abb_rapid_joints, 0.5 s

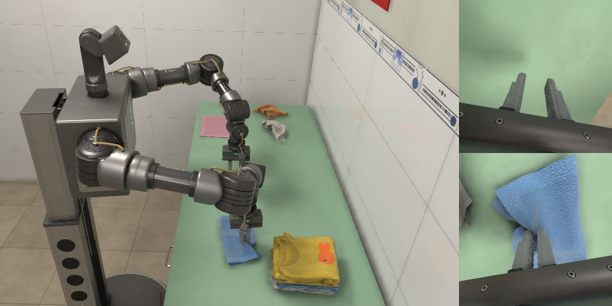R joints 85 21 -110 93 -68 -6 73, 511 -164 821, 0 1 -100, -100 2 0, 8. L joints 96 19 -114 97 -67 3 -111, 523 153 891, 0 0 -100, -99 14 0, 30. Torso joints 753. Base. Camera 283 -1192 1838, 13 84 -53, 99 -14 3
T_ROB_R: MoveAbsJ [84.8,20.7,-109.9,93.3,-68.2,-6.0,73.4], vmax, fine, tool0;
T_ROB_R: g_MoveTo 7.6;
T_ROB_L: MoveAbsJ [96.2,18.6,-114.3,96.8,-67.1,3.2,-110.6], vmax, fine, tool0;
T_ROB_L: g_MoveTo 29.8;
Set_torso [752.8];
Set_base [0.0,0.0,0.0];

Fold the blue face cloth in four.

T_ROB_R: MoveAbsJ [83.9,19.7,-110.4,89.1,-67.2,-5.3,70.5], vmax, fine, tool0;
T_ROB_R: g_MoveTo 5.5;
Set_base [-0.1,0.0,0.0];
